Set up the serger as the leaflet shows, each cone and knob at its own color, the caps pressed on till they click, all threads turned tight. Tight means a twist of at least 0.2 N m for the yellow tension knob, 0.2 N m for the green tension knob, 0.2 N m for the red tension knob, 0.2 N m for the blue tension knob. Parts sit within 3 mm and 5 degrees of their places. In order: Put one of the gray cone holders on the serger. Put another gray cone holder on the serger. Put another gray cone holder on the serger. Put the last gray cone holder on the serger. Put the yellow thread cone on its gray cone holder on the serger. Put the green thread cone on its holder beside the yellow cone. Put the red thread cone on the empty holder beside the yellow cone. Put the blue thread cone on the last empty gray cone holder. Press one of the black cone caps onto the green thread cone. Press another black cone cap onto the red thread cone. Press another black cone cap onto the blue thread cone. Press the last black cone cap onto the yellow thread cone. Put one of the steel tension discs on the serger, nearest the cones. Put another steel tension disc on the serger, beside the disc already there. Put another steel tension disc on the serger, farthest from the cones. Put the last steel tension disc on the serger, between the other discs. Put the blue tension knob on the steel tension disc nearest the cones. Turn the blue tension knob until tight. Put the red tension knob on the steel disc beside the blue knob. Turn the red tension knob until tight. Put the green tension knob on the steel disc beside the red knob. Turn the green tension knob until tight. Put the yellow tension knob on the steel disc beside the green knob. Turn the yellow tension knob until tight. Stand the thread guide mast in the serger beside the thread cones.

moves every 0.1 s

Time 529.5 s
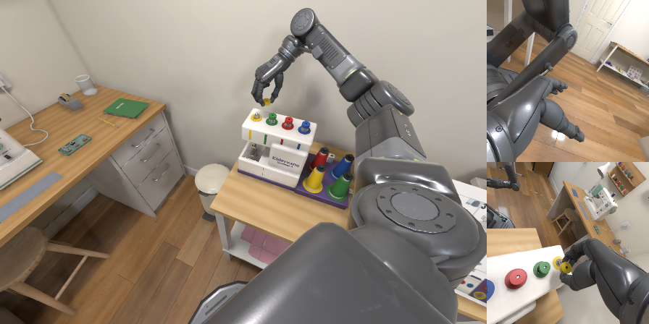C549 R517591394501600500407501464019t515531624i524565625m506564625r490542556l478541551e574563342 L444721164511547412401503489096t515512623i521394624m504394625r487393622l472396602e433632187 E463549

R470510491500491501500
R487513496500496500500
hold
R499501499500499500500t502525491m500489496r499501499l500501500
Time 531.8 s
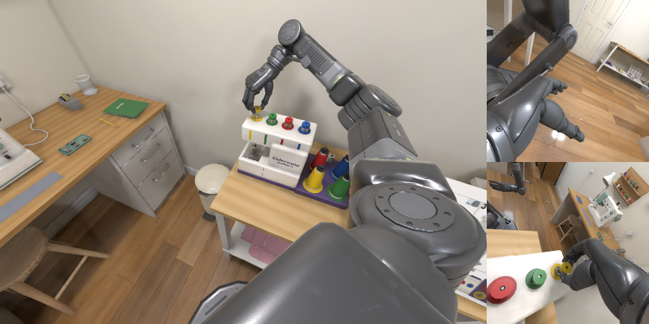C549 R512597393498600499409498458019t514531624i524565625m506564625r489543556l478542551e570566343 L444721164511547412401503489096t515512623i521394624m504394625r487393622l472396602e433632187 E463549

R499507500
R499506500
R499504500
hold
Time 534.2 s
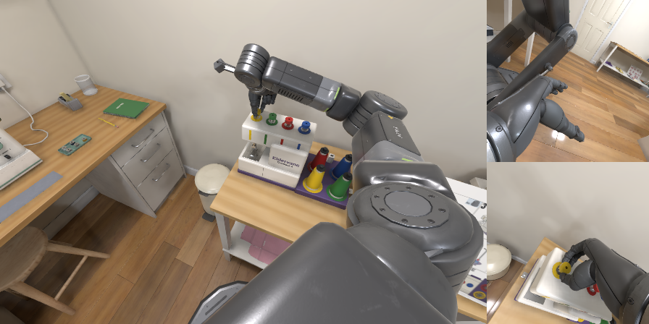C549 R512599392500600500543500590018t515531624i524564625m506563625r489543556l478542551e573568341 L444721164511547412401503489096t515512623i521394624m504394625r487393622l472396602e433632187 E463549

Rt505527490i497485495m500488496
R498500500t502514496i499492498m500494498
R498500500500498500500t499500500i500499500m501500500
R498500499500497500500t500499500i500501500m500501500
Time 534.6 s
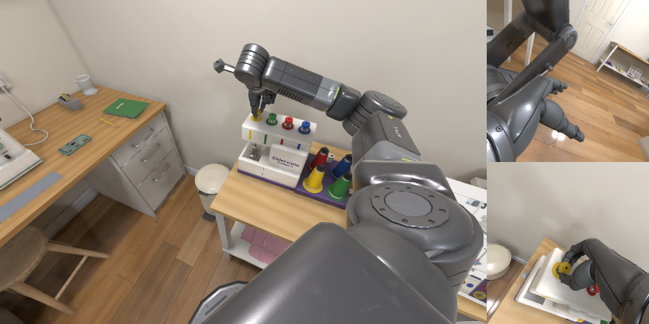C549 R512599392500600500542500591021t515529624i524565626m506564626r489543556l478542551e573568341 L444721164511547412401503489096t515512623i521394624m504394625r487393622l472396602e433632187 E463549

R498500499500497500500t500499500i500501500m500501500
R499500499499487500500t500499499i500502499m500502499
R499500500499467500500t500498499i500502499m500502499
R500499500500451500500t500494500i500505500m500505500r500499504l500499503
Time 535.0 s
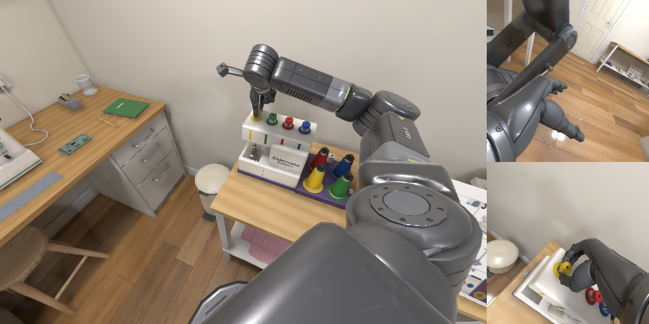C549 R512600392500600499515501599025t515527624i524568625m506567625r489543556l478542551e578567339 L444721164511547412401503489096t515512623i521394624m504394625r487393622l472396602e433632187 E463549

R501498500500445500500t500495501m500505500
R501498500500445500500i500501500m500503500r500498507l501498506
R500498501500447501500l501500503
R499499501501449501500m500499500r500501503l500500503
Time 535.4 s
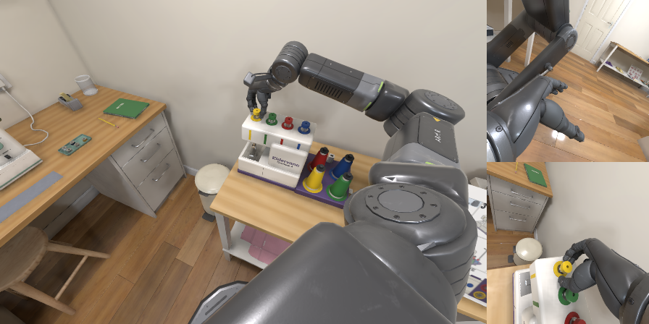C549 R512599392501600499445501583033t515523625i524570625m506571625r490541563l478540556e591562332 L444721164511547412401503489096t515512623i521394624m504394625r487393622l472396602e433632187 E463549

R499499502501450501500r500500502l500500502
R499499502500451501500r500500502
R499499502500450500500r500499502
R499499501500448500500l501500501e476510516
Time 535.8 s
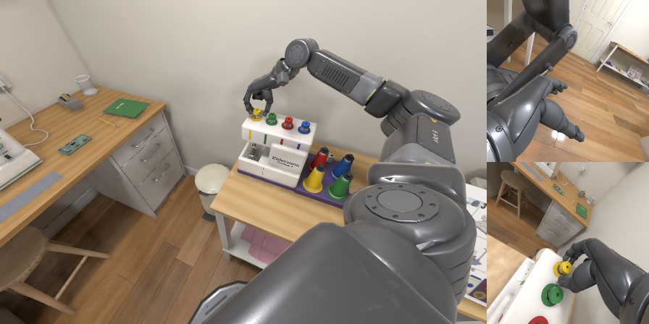C549 R513599393501600500405501531032t515523625i524570625m506570625r490540565l478540558e590563332 L443721164511547412401502489096t515512623i521394624m504394625r487393622l472396602e433632187 E463549

R498499501500445500500
R498499501500444500500
R498500501500443500500l500499501
R498499500500445500500
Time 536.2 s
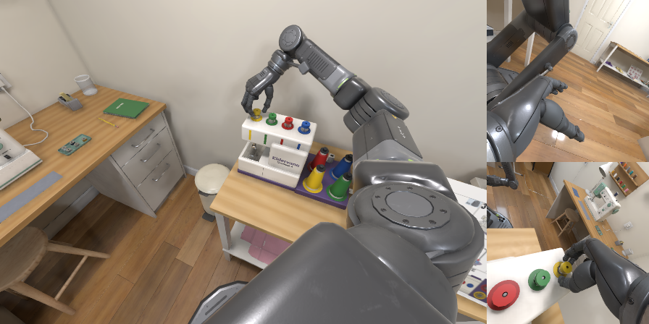C549 R512599393499600500409499458032t515523625i524570625m506570625r490540566l478539559e573567341 L444721164511547412401503489096t515512623i521394624m504394625r487393622l472396602e433632187 E463549

R498499500500463500500
R499499499500483499500
hold
R500499499
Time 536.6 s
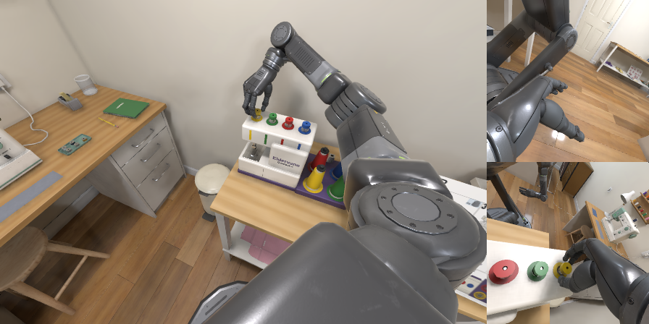C549 R513599393500600500422499438032t515523625i524570625m506570625r490540566l478539560e563566345 L444721164511547412401503489096t515512623i521394624m504394625r487393622l472396602e433632187 E463549

hold
Rt500506499i499496500m500496500
R499500500500502500500i499491500
Rt500505500i500496500m500495500
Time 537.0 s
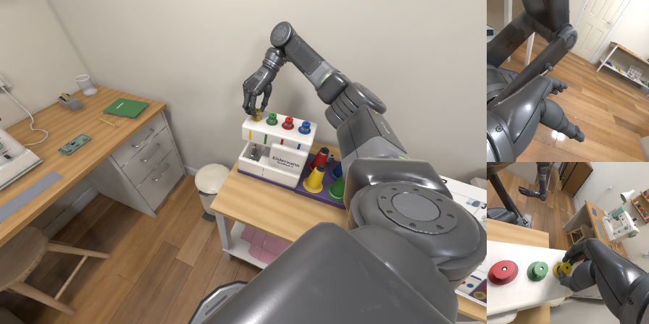C549 R512599393500600500421500439024t515528624i524565625m506567625r490540566l478539560e563566345 L444721164511547412401503489096t515512623i521394624m504394625r487393622l472396602e433632187 E463549

R499500500500503500500t500503500m500495500
R499499500500503499500t500503500i500502500m501500500
R499500500500503499500t501512496i499492498m500494497r500500499l501500499
R500500500500512500500t503528489i498484496m499486494r500500497l501500497e516498495
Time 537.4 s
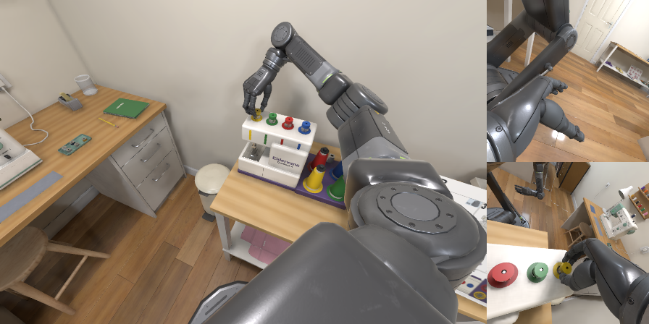C549 R512599393500600500418500442020t515530624i524565625m506565625r490540565l479539559e564566345 L444721164511547412401503489096t515512623i521394624m504394625r487393622l472396602e433632187 E463549

R499500500501531500500t505540480i497478492m499479490
R500499499501547500500r500500497l501501497
R500499499501554500500t505539480i496478491m499480490r500500497l501501497
R500499499500555501500t506539480
